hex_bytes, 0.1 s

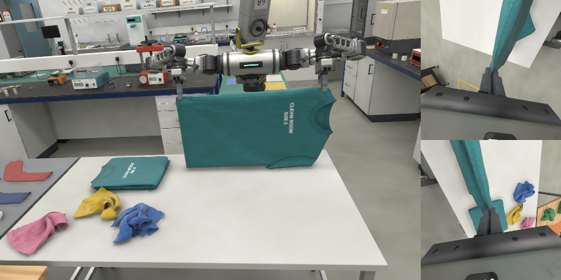R -172 401 1341, -3 93 -36, -9 -37 -93, 3. L 458 401 1282, -3 93 -36, 8 37 93, 4. Base. Camera 1571, -4 42 91, 100 8 0

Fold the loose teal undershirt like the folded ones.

7F883C87882580F800FD87FF7BD875800800800FEF800800800
